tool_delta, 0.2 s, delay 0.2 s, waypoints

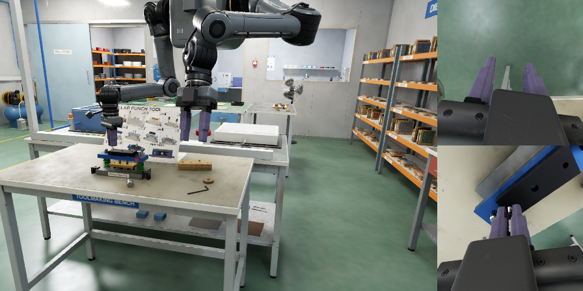R -461 322 1190, 0 100 -2, 74 -1 -67, 9. L -59 162 679, -6 95 -31, -90 8 42, 42. Base. Camera 463, 1 26 97, 100 -2 0

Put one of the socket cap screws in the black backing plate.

R501500505500500500491 L500500500 B500500500
